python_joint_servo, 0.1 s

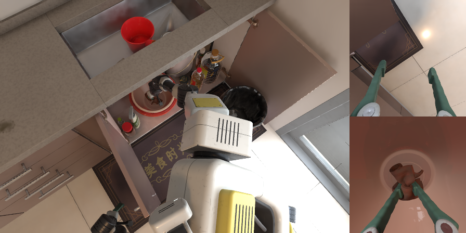R joints 63 42 -16 32 -38 -24 76, 529 -716 115, 15 -15 -98, 71 70 0, 13. L joints 53 -3 -29 104 0 -111 29, 545 89 337, 0 0 -100, 0 100 0, 124. Torso joints 31. Camera 282 -97 1597, 5 -32 -95, -99 -16 1
right.servo_j([1.107, 0.737, -0.285, 0.567, -0.667, -0.427, 1.335])
right.gripper.move(0.013)
left.servo_j([0.933, -0.055, -0.501, 1.817, 0.006, -1.934, 0.499])
left.gripper.move(0.124)
torso.move(0.031)

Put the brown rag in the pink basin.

right.servo_j([1.107, 0.738, -0.284, 0.567, -0.668, -0.428, 1.336])
right.gripper.move(0.007)
